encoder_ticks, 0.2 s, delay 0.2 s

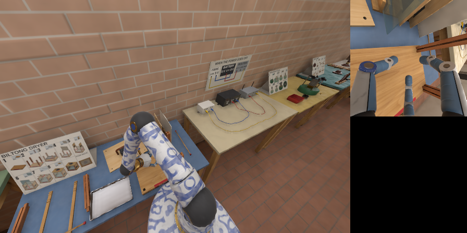R joints -11 59 25 117 88 -70 52, 474 43 831, 38 -66 -65, -61 -71 36, 54, tips 0 -35 147, 30 18 147, -30 18 147. Torso joints 585. Base. Camera 15 110 1617, 66 -35 -67, -47 -88 0
1923,2719,2330,3374,3051,1254,2639,54,0,-35,147,30,18,147,-30,18,147,585,0,0,2048

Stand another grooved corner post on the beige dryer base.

1922,2720,2330,3372,3052,1253,2638,54,0,-36,146,31,17,146,-30,18,147,585,-4,37,2048
